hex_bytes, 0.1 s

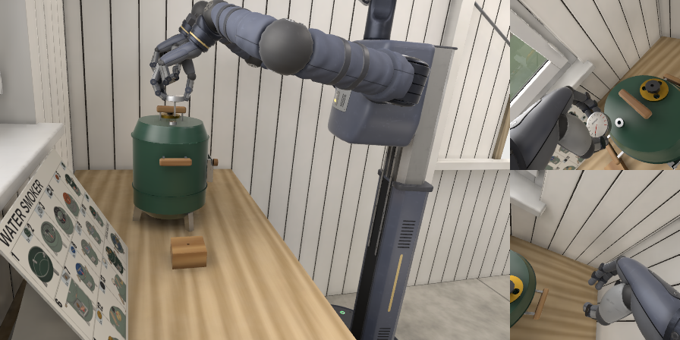R -273 96 1230, 0 100 0, -100 0 0, 30, tips 14 24 124, 24 69 125, 6 69 125, -10 40 66, -22 39 59. L -195 121 972, 1 100 1, 100 -1 5, 39, tips 15 -19 124, 23 -73 125, 5 -73 125, -10 -43 56, -22 -42 51. Base. Camera 1251, 3 30 95, 100 -8 0

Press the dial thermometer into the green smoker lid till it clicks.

800800800800800800AFD80080080080080080080080080080080080080080080084A7D8838800800800BF1800800800800800800800800800800800800800800800800800800
